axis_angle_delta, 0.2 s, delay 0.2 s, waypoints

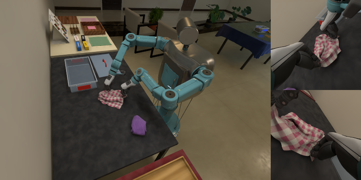R 620 -143 19, 0 -1 -100, 84 54 0, 0, tips 14 40 124, 22 45 124, 5 50 126. L 528 -7 77, 0 0 -100, -100 6 0, 0, tips 14 -40 125, 19 -51 126, 3 -49 125. Base. Camera 837 677 850, -36 -62 -69, -91 39 12

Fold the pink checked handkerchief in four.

right position: 1.1 0.2 5.5; rotation: -0.02 0.33 0.94 0.5; thumb: 0.3 2.7 -1.2; index: -0.3 -1.3 -0.6; middle: 0.0 -1.0 -0.5
left position: 1.9 1.2 4.3; rotation: 0.11 0.01 0.99 0.5; gripper: 0.0; thumb: 0.5 -2.9 -1.3; index: 0.1 1.7 -0.8; middle: 0.1 1.0 -0.5
base: 0.0 0.0 0.0
